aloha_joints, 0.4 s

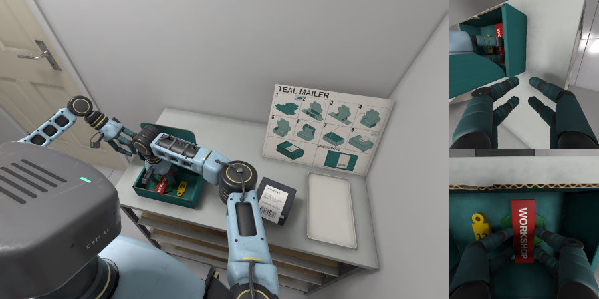R joints 82 -11 -89 68 81 -89 -11, 420 136 827, 0 0 -100, 0 100 0, 28, tips 19 -23 130, 19 22 130, -19 22 130, -19 -22 130. L joints 54 67 -48 94 110 -85 -67, 480 273 895, 1 -58 -82, -1 82 -58, 14, tips 19 16 131, 19 -15 131, -19 -15 131, -19 15 131. Torso joints 604. Base. Camera 47 -204 1548, 61 17 -78, 25 -97 -1
[0.949, 1.167, -0.837, 1.636, 1.911, -1.490, -1.171, 0.13, 0.019, 0.016, 0.131, 0.019, -0.015, 0.131, -0.019, -0.015, 0.131, -0.019, 0.015, 0.131, 1.427, -0.185, -1.551, 1.192, 1.417, -1.562, -0.195, 0.25, 0.019, -0.023, 0.130, 0.019, 0.022, 0.130, -0.019, 0.022, 0.130, -0.019, -0.022, 0.130, 0.604, 0.000, 0.000, 0.000]

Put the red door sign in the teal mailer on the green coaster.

[0.950, 1.167, -0.836, 1.637, 1.911, -1.491, -1.171, 0.13, 0.019, 0.016, 0.131, 0.019, -0.016, 0.131, -0.019, -0.016, 0.131, -0.019, 0.015, 0.131, 1.429, -0.188, -1.549, 1.189, 1.418, -1.568, -0.195, 0.21, 0.019, -0.024, 0.130, 0.019, 0.023, 0.130, -0.019, 0.023, 0.130, -0.019, -0.023, 0.130, 0.604, 0.000, 0.000, 0.000]
